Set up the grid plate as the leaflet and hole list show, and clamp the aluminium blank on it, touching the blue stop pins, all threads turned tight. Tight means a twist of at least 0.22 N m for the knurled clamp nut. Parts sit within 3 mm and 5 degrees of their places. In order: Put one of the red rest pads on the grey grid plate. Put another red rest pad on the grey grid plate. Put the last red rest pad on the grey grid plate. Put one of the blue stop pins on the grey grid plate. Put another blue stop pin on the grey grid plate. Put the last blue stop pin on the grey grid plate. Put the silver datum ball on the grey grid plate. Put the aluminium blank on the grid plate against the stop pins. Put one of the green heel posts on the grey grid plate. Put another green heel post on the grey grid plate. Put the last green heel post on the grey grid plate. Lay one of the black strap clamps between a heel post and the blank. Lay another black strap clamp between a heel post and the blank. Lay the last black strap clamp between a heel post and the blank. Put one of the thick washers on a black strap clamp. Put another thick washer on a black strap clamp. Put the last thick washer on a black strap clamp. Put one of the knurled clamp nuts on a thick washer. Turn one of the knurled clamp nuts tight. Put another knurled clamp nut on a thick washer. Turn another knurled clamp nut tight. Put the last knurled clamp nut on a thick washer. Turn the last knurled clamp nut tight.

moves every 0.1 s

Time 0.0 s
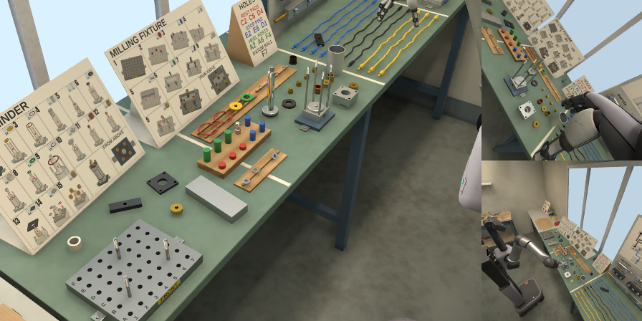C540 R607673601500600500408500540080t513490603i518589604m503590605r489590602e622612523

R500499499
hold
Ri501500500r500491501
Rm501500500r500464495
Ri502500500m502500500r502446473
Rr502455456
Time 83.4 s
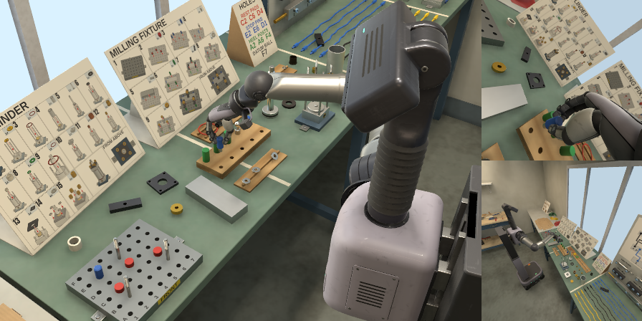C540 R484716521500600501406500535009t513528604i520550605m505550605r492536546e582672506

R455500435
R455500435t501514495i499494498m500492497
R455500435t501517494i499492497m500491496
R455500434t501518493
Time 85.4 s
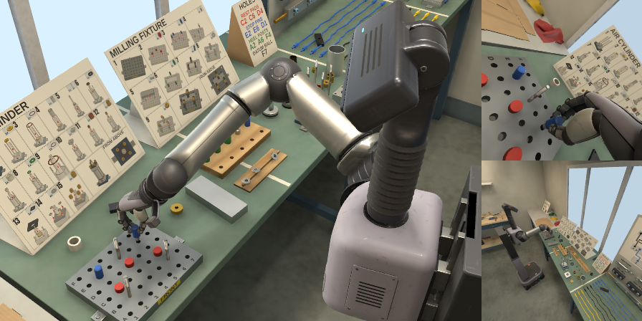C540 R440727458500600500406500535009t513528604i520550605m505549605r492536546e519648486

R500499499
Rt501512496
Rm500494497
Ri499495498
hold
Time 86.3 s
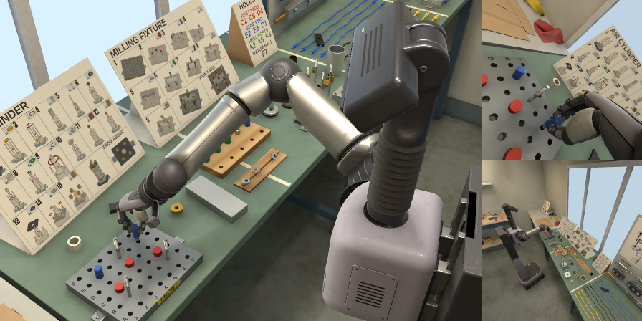C540 R440727458500600500406500535009t513528604i519551605m505550605r492536546e519649486

hold
Rt501515495
R501499499
hold
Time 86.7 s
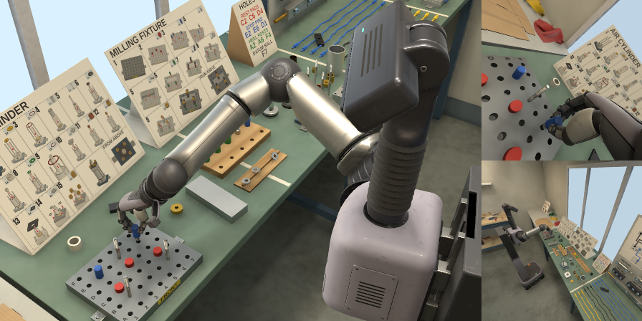C540 R440727458500600500406500535009t513528604i519551605m506550605r492536546e519649486

hold
hold
R501499499500500501500t500514495
R501500500500500502500t500513496m499493497
R502500500501500503500
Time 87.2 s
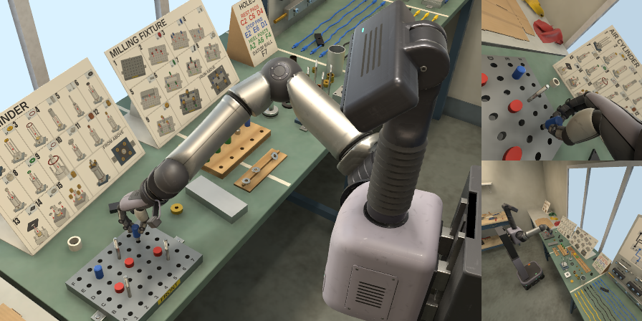C540 R440727458499600500406499535009t513528604i519550605m505550605r492536546e520649487

R502501500501500503500i499494498
R502501499t501512496
R501502499500500502500
R500503499i500495498m500494497
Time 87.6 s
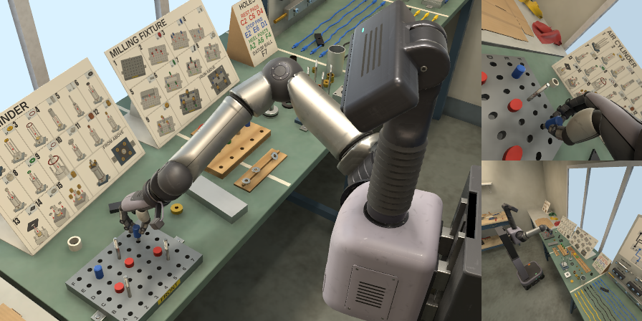C540 R441728458496600500406496535009t513528604i519550605m505550605r492536546e520649487

R500505499
R500506499
R501506498
R501504498t501513495i498494498m499492497
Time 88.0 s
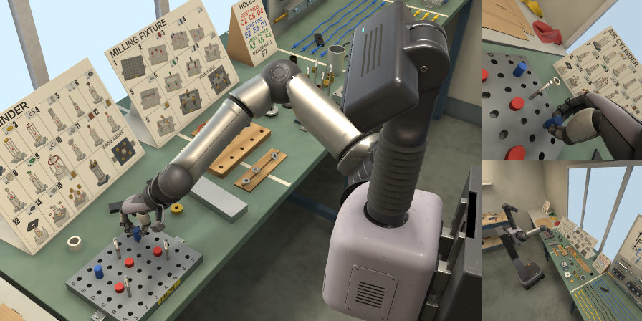C540 R441730458496600500406496535009t513528604i520550605m505550605r492536546e520650487

Rt501514495i498493498
R500500499
Rt501516494i499492497m500491496
hold
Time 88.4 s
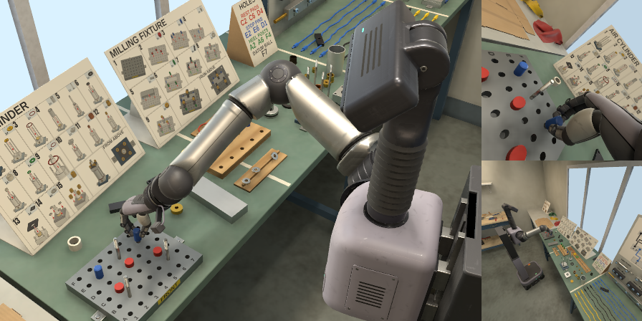C540 R441730458496600500406496535009t513528604i520550605m505549605r492536546e520650487

Rt501515495m500492496
hold
hold
R501501499
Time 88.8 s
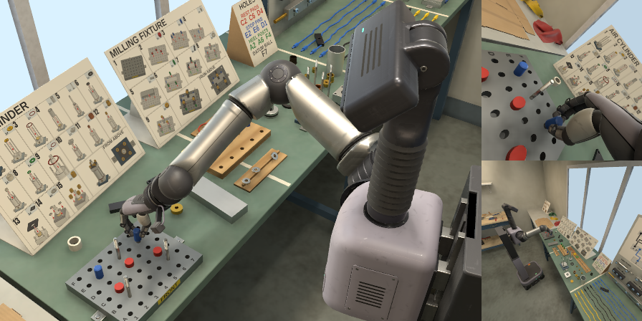C540 R441730458496600500406496535009t513528604i520550605m505549605r492536546e520650487

R501503499t501514495i499494498
R501505499m500493497
R500505499t501511497i499495499m500495498
Rt500504499i500498499m500498499
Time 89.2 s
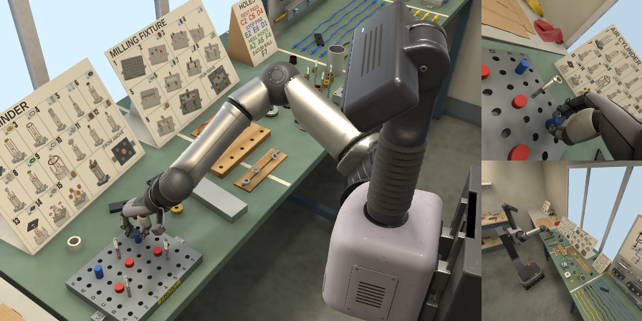C540 R441732458496600500406496535009t513528604i520550605m505550605r492536546e519651487

Rt500499500i500501500m500501500
Rt500498500i500502500m500502500
Rt500497500i500503500m500503500
Rt500496500i500504500m500504500
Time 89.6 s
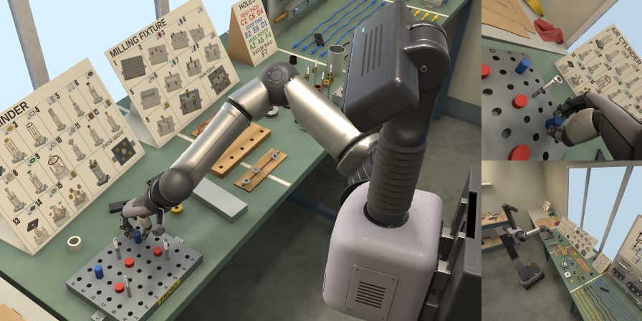C540 R441732458496600500406496535015t513525604i520553605m505552606r492536546e519651487

Rt500494500i500506500m500507500r500499504
Rt500496500r500497505
Rr500498506
Rt500499500r500499505
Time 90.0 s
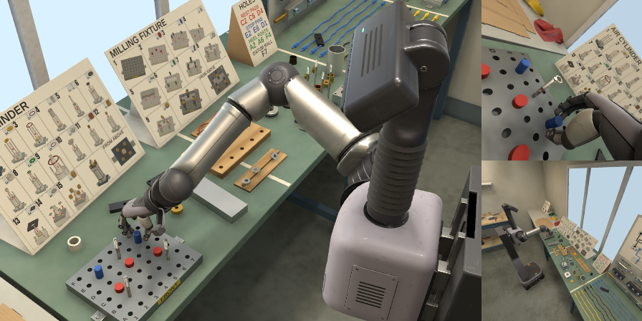C540 R441732458496600500406496535025t512521604i520558605m505558606r492534552e519651487

Rr500500504
hold
hold
R501492500501500499500
R503484503500500498500e507493503
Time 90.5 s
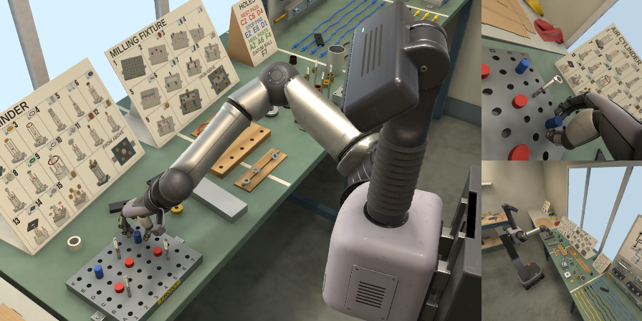C540 R441732458496600500406496535025t512520604i520558605m505559606r492534555e519651487

R508475512500500497500e517489509
R515471525499500497500
R525476542500500497500
R533484556
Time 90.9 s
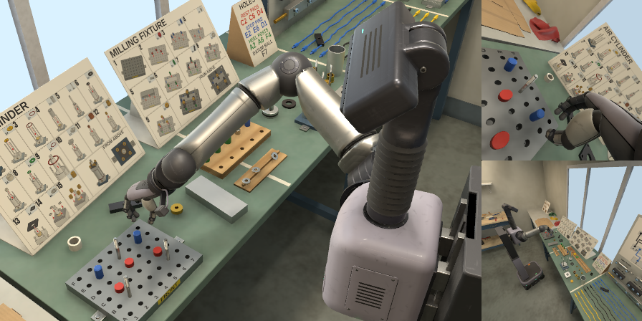C540 R445724466499600500406499535025t512520604i520558605m505559606r492534555e527647492

R538491564
R541495568e561510530
R541497568e563517527
R541498568e561521522
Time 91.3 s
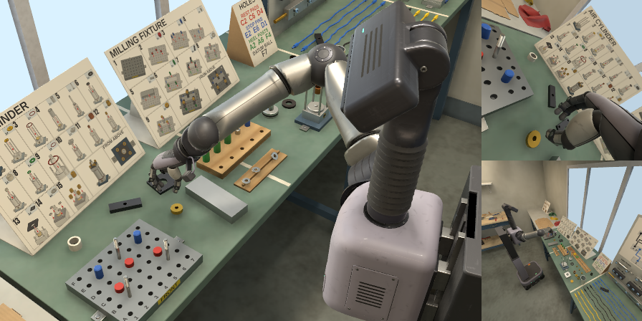C540 R457721488500600500406500535025t512520604i520558605m505559606r492534555e546650502

R541498568e560525517
R541497569
R541498569
R541498569
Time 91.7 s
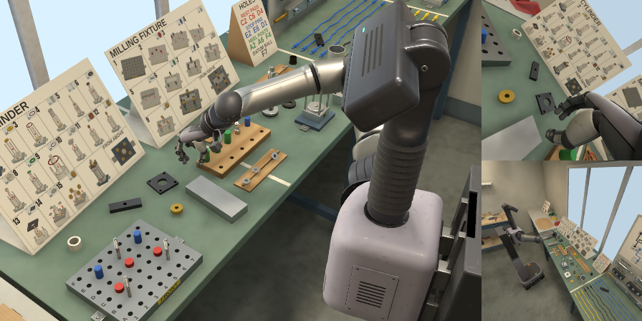C540 R471721512500600500406500535025t512520604i520558605m505559606r492534555e565658507

R541498569
R541498569
R541498569
R541499570
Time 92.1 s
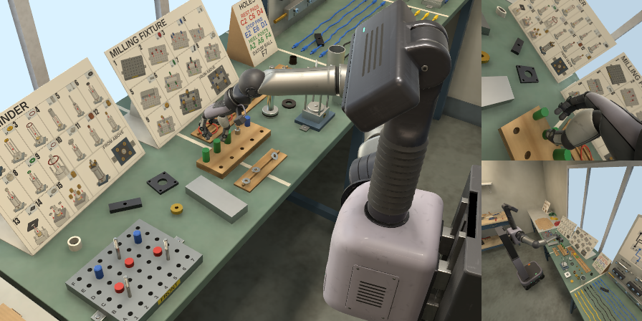C540 R484720535500600500406500535025t512520604i520558605m505559606r492534555e577667507

R541499570
R540500569
R537504563
R532508555
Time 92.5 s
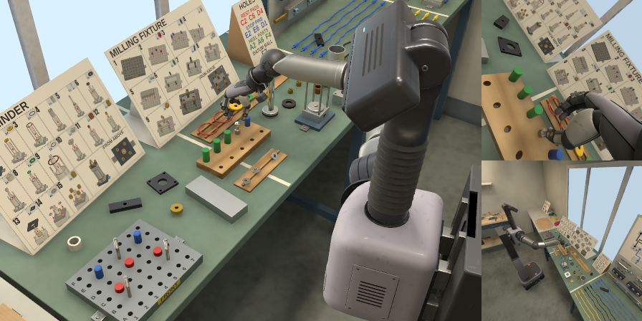C540 R497721559500600499406500535025t512520604i520558605m505559606r492534555e578668507

R523510540
R514510525
hold
R502503504
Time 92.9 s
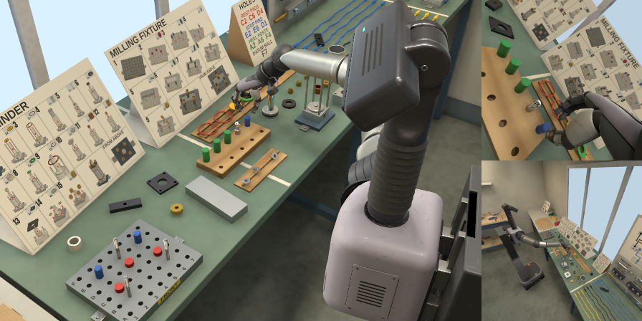C540 R503724570500600500406500534025t512520604i520558605m505559606r492534555e573667508

hold
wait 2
R500499498
hold
hold
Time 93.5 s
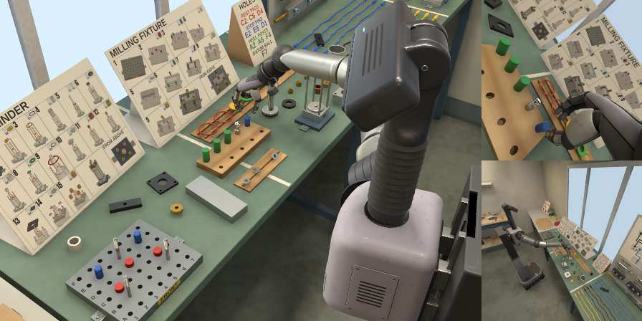C540 R503725570500600500406500534025t512520604i520558605m505559606r492534555e572667508

hold
R501503499
R501509498
R501517498
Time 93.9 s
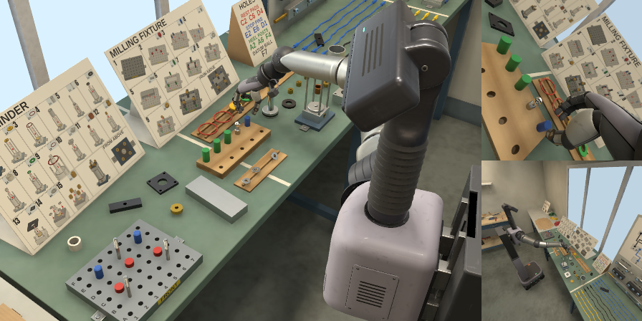C540 R503727570500600500406500534025t512520604i520558605m505559606r492534555e572667508

R501521498
R500519499
R500514499
R500508499
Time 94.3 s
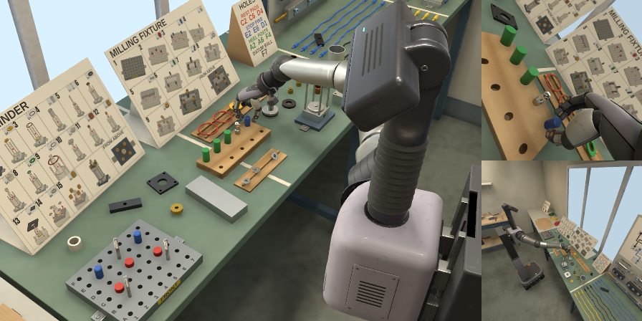C540 R503733570500600500406500534025t512520604i520558605m505559606r492534555e570668508

hold
hold
Rt500504500i500496500m500495500
Rt500505500m500494500
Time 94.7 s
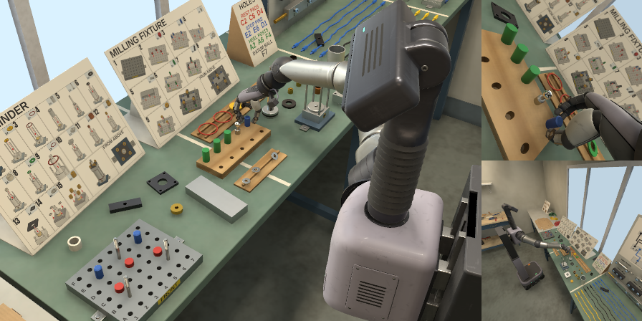C540 R503734570500600500406500534022t512522604i520557605m505557606r492534555e570668508

Ri500496500m500494500
Rt500504500i500495500m500495499
Rt500504500
Rt500504500i500496500
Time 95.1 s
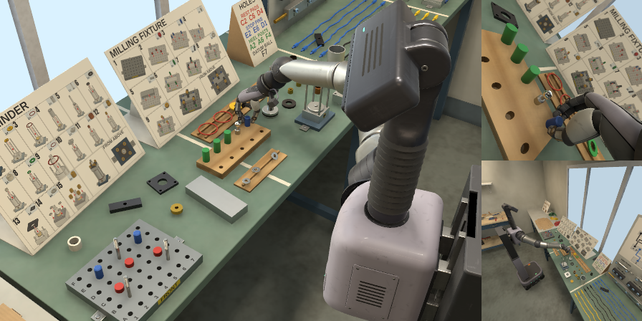C540 R503734570500600500406500534012t513526605i520552605m505551605r492534555e570668508

Rt501507498i499497499m500496499
Rt502515494i498494497m499492496r500500498
Rt502520491i498491496m499489495
Rt502518493m499490496r500500497
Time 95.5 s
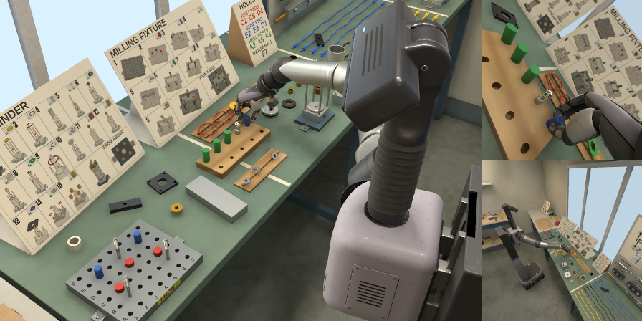C540 R503734570500600500406500534008t513529603i520551605m505550605r492534553e570668508

Rt502519492i499490496m500489495
Rt502520491i498489496r500500498
Rt502522490i498488496m500488494r500500498
Rr500500498
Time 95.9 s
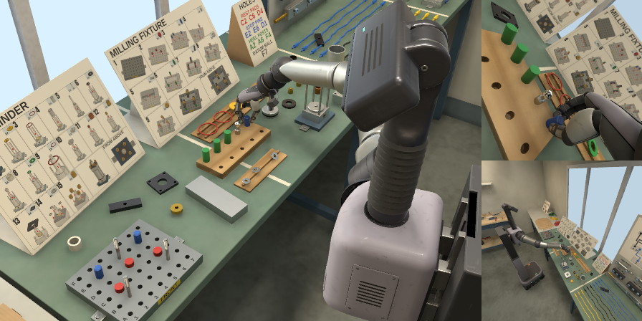C540 R503734570500600500406500534008t513529603i520551605m505550605r492534551e570668508

Rt501522491r500500498
Rt501521492r500500498
Rt501519492i498490496m499489495r500501498
R500496498t501518493i498491497
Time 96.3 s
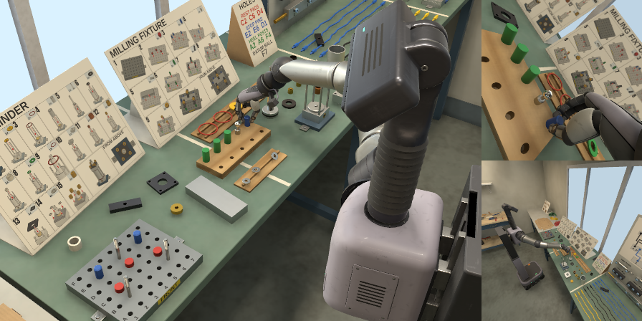C540 R503734570500600500406500534008t513529604i520550605m504549605r492534548e570668508

R500491498t501517494i499492497m500490496r500501499
R500481498t501516494m501491496r500501499
R499470496t500516494
R494458488t500515495i499493498
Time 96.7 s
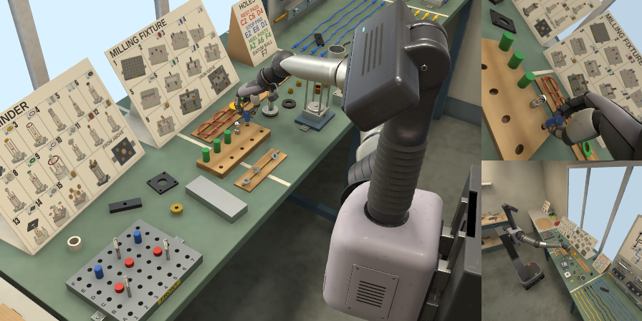C540 R503727569500600500406500534009t513528604i520550605m506550605r492536547e572667508

R489451478i498494498m499492496r500501499
R481454464t500514495
R474462452t500514495i499495498
R468475441t501513496m500493497
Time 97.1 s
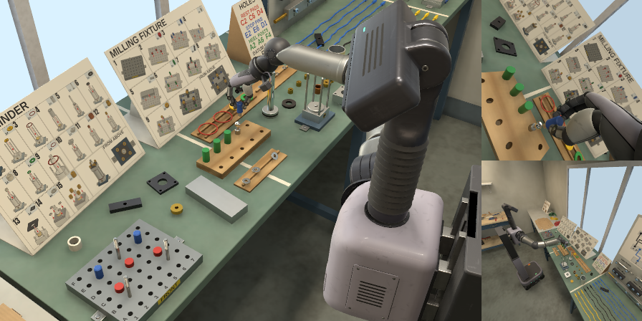C540 R497713558500600500406500534009t512528604i520550605m505550605r492537547e578667507

R464485434t501514495i499494498m500492496
R463493430e501502501
R462496429t501515494
R462498428
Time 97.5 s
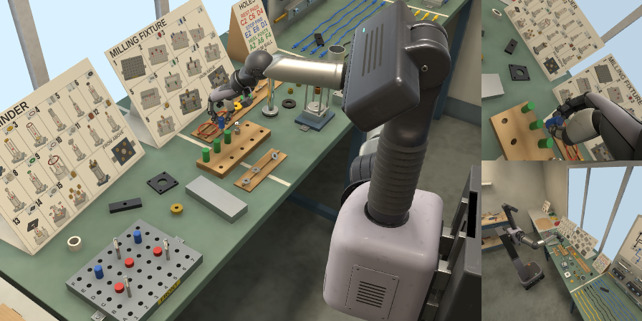C540 R485711535501600501406500535009t512528604i520550605m506550605r492537547e579668507

R461498428t501516494i499493498m499491496
R461499428t501517493i499492497m499490495
R462499428t501518493m499489495
R462500428
